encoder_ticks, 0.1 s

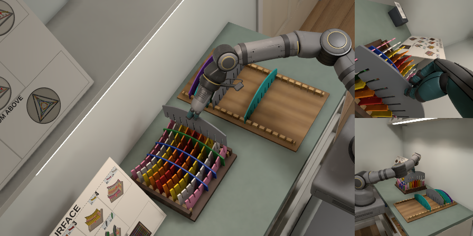R joints 38 76 93 83 -54 53 -55, 564 194 210, 30 10 -95, 2 99 10, 0, tips 13 33 104, 18 44 106, 3 46 105. Torso joints 579. Base. Camera 9 821 1453, 40 -39 -83, -82 -55 -14
2479,2907,3105,2988,1430,2656,1425,0,13,33,104,18,44,106,3,46,105,579,0,0,2048

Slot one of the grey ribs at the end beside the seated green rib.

2482,2920,3088,3000,1421,2635,1420,0,14,44,101,17,35,102,4,43,104,579,0,0,2048
